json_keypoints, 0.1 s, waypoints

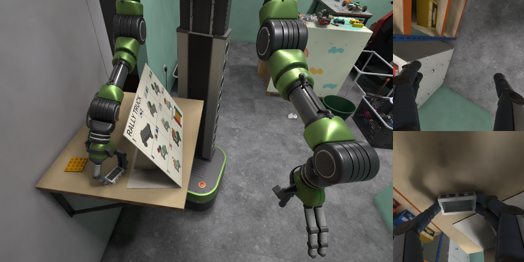R 591 -89 19, 2 17 -98, -99 14 0, 59, tips 0 -39 145, 12 37 146, -12 37 147. L 617 500 140, 31 16 -94, -83 -43 -34, 126, tips 0 75 145, 12 -74 147, -12 -74 147. Base. Camera 921 316 662, -69 -22 -69, -34 94 4
{"right": {"points": [588.4, -110.1, 137.4, 630.4, -95.1, 19.1, 552.0, -83.9, 19.3], "thumb": [0.0, -39.5, 145.2], "index": [11.5, 36.8, 146.3], "middle": [-11.5, 36.7, 146.6]}, "left": {"points": [580.7, 481.5, 252.4, 556.6, 468.8, 114.6, 678.3, 532.0, 164.9], "thumb": [0.0, 75.2, 145.4], "index": [11.5, -74.1, 146.5], "middle": [-11.5, -74.1, 146.5]}, "base": [0.0, 0.0, 0.000]}

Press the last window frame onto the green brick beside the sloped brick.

{"right": {"points": [575.8, -118.4, 164.2, 610.5, -102.7, 46.0, 547.0, -93.5, 46.0], "thumb": [0.0, -30.7, 144.3], "index": [11.5, 28.3, 145.3], "middle": [-11.5, 29.0, 145.6]}, "left": {"points": [581.0, 481.1, 252.0, 557.2, 468.6, 114.1, 678.8, 531.7, 164.8]}, "base": [0.5, 0.1, 0.000]}
